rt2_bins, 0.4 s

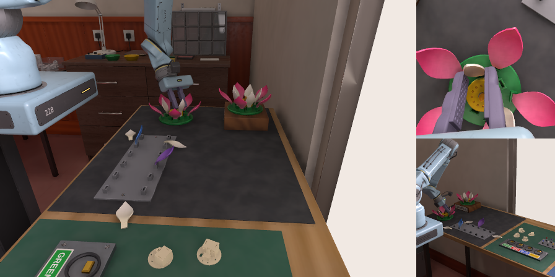R 456 155 58, 36 -45 -82, -72 -69 6, 21. Camera 609 -618 324, -6 90 -44, 100 7 0

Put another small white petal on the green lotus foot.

0 128 128 119 128 128 128 211
